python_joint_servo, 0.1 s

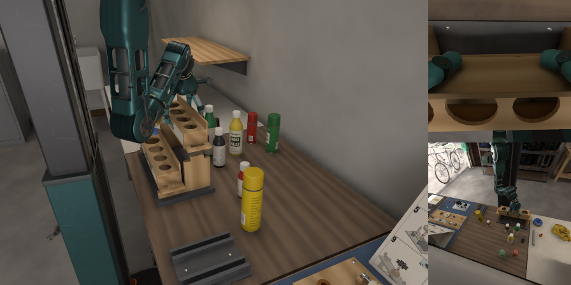R joints -48 -15 142 13 -89 165, 220 196 216, -2 0 -100, -38 -92 1, 99, tips 0 -53 153, 49 28 153, -56 32 155. Torso joints 841. Base. Camera 61 -741 619, 24 85 -47, 96 -28 -1
arm.servo_j([-0.835, -0.261, 2.481, 0.228, -1.561, 2.883])
arm.gripper.move(0.099)
arm.move_thumb(0.000, -0.053, 0.153)
arm.move_index(0.049, 0.028, 0.153)
arm.move_middle(-0.056, 0.032, 0.155)
torso.move(0.841)
base.move(0.000, 0.000, 0.000)

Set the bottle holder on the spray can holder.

arm.servo_j([-0.911, -0.299, 2.460, 0.166, -1.480, 2.934])
arm.gripper.move(0.085)
arm.move_thumb(0.000, -0.047, 0.152)
arm.move_index(0.042, 0.024, 0.153)
arm.move_middle(-0.037, 0.021, 0.155)
